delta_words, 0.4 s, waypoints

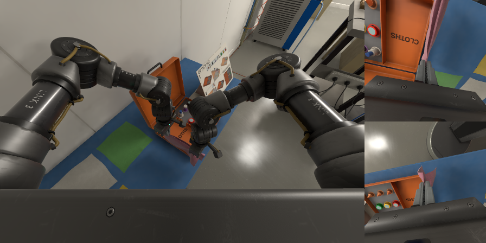R 76 625 231, 1 100 0, -55 0 -84, 2. L -77 624 330, 0 100 0, -54 0 -84, 3. Base. Head 0 57. Camera 801, 0 84 54, 100 0 0

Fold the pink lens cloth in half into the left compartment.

R down 1 away 23 tipaway 1 cw 1 tipright 1 close 1 L away 24 tipaway 1 tipright 1 close 2 B500500500
